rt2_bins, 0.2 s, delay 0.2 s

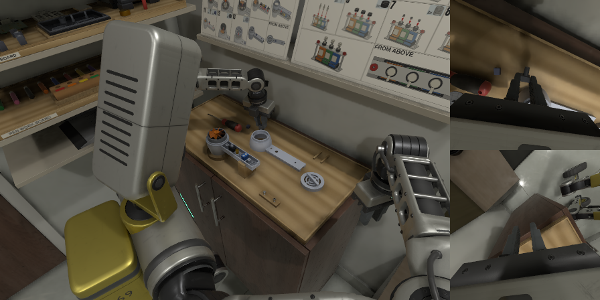R 481 -202 130, 0 0 -100, -97 23 0, 22. L 544 323 61, 17 6 -98, 37 -93 0, 19. Base. Camera 54 -359 683, 32 68 -67, 87 -49 -9

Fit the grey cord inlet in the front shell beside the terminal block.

0 128 128 128 128 128 128 205 122 134 131 129 129 117 225 128 128 128
